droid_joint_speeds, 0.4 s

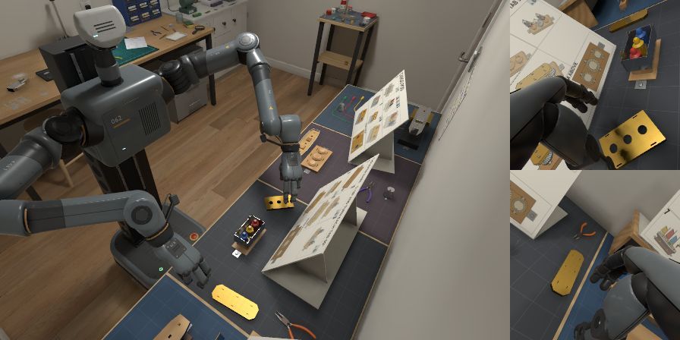R joints 58 84 -62 125 55 -61 64, 583 -232 924, 1 -1 -100, 100 3 1, 60, tips 17 9 124, 27 85 125, 6 85 125, -13 40 66. L joints 96 78 -107 108 105 -28 -4, 608 204 883, 0 -1 -100, -70 71 -1, 92, tips 16 8 124, 29 -101 125, 6 -102 125, -13 -40 66. Torso joints 568. Base. Camera 917 -446 1658, -40 59 -70, 81 59 3

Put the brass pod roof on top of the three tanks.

[0.00, 0.00, 0.00, -0.01, 0.00, 0.00, 0.00, 0.38, 0.000, 0.000, 0.000, 0.000, 0.000, 0.000, 0.000, 0.000, 0.000, 0.000, 0.000, 0.000, -0.05, -0.04, -0.08, 0.05, -0.18, 0.13, 0.15, 0.12, 0.000, -0.010, 0.000, -0.003, 0.013, 0.000, 0.000, 0.013, 0.000, 0.000, 0.000, 0.000, 0.000, 0.000, 0.000, 0.000]
